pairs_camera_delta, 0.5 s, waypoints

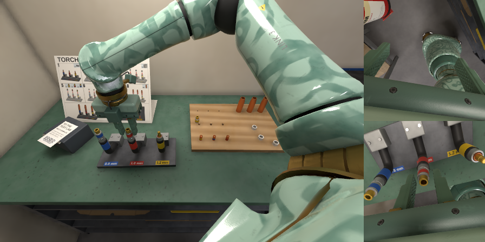R -167 30 463, 2 72 69, 100 1 -5, 30. L -409 186 115, 0 72 69, 77 -45 46, 110. Base. Head -40 44. Camera 512, 0 -72 -69

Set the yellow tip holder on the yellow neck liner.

R: position x=+54 y=-43 z=+20 rotation rx=+0.1 ry=-6.0 rz=-5.6 grip=+3 | L: position x=+0 y=+0 z=+0 | base forward=+0 left=+0 turn_left=+0.0
